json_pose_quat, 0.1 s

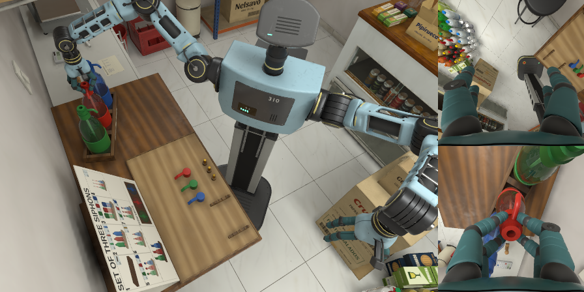R 171 -692 284, 0 -1 -100, 85 -52 1, 10, tips 21 -12 130, 19 14 131, -19 12 130, -19 -12 130. L 464 347 445, 0 0 -100, 0 -100 0, 112, tips 19 66 131, 19 -66 131, -19 -66 131, -19 66 131. Base. Camera 780 47 1165, -52 -14 -84, -35 94 7
{"right": {"position": [0.171, -0.692, 0.284], "rotation": [0.005, 0.872, 0.490, -0.001], "gripper": 0.010, "thumb": [0.021, -0.012, 0.130], "index": [0.019, 0.014, 0.131], "middle": [-0.019, 0.012, 0.130], "ring": [-0.019, -0.012, 0.130]}, "left": {"position": [0.464, 0.347, 0.445], "rotation": [0.001, 1.000, 0.000, 0.000], "gripper": 0.112, "thumb": [0.019, 0.066, 0.131], "index": [0.019, -0.066, 0.131], "middle": [-0.019, -0.066, 0.131], "ring": [-0.019, 0.066, 0.131]}, "base": [0.000, 0.000, 0.000]}

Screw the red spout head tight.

{"right": {"position": [0.173, -0.692, 0.283], "rotation": [0.003, 0.878, 0.478, 0.003], "gripper": 0.000, "thumb": [0.019, 0.015, 0.114], "index": [0.019, -0.027, 0.101], "middle": [-0.019, -0.026, 0.101], "ring": [-0.019, 0.025, 0.103]}, "left": {"rotation": [0.000, 1.000, 0.001, -0.001]}}
